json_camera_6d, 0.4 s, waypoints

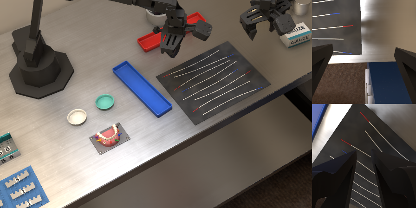R 56 -155 1585, 7 59 80, 28 -78 55, 16. L 319 -212 1552, 8 56 82, 89 -41 20, 66. Camera 1282, -7 -61 -79
{"right": {"position": [0.056, -0.155, 1.585], "rotation": [-0.958, -0.188, 0.218, 0.279, -0.784, 0.554], "gripper": 0.016}, "left": {"position": [0.319, -0.212, 1.552], "rotation": [-0.450, -0.716, 0.533, 0.890, -0.412, 0.198], "gripper": 0.066}}

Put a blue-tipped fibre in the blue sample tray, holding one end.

{"right": {"position": [0.068, -0.126, 1.636], "rotation": [-0.974, 0.211, -0.084, -0.218, -0.767, 0.604], "gripper": 0.016}, "left": {"position": [0.319, -0.212, 1.552], "rotation": [-0.451, -0.716, 0.533, 0.889, -0.412, 0.199], "gripper": 0.066}}
